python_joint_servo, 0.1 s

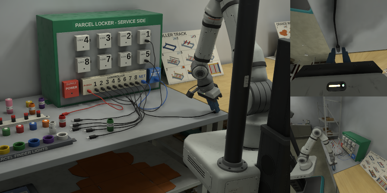R joints -3 27 134 -66 30 141, 454 -81 23, 11 -46 -88, 97 23 0, 21. Torso joints 448. Base. Camera -940 721 618, 90 -30 -33, -31 -95 2
arm.servo_j([-0.057, 0.470, 2.343, -1.148, 0.531, 2.464])
arm.gripper.move(0.021)
torso.move(0.448)
base.move(0.000, 0.000, 0.000)

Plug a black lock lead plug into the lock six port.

arm.servo_j([-0.057, 0.490, 2.343, -1.181, 0.522, 2.501])
